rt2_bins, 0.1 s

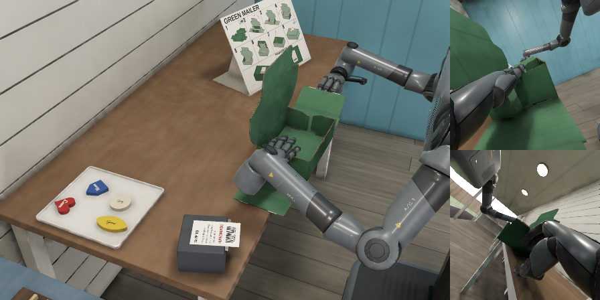R 445 -290 813, 9 76 -64, 7 64 76, 46, tips 17 16 124, 26 78 125, 6 79 124, -15 78 121. L 478 114 791, -20 -50 -84, -12 86 -49, 27, tips 57 -104 74, 33 -143 97, 6 -153 101, -22 -144 97. Base. Camera 220 1181 1682, 31 -74 -60, -92 -39 1

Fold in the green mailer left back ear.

0 129 130 127 129 128 128 133 128 128 128 128 128 128 128 128 128 128 128 128 128 128 128 128 128 128 175 129 129 128 128 128 128 128 128 128 128 128 128 128 128 128
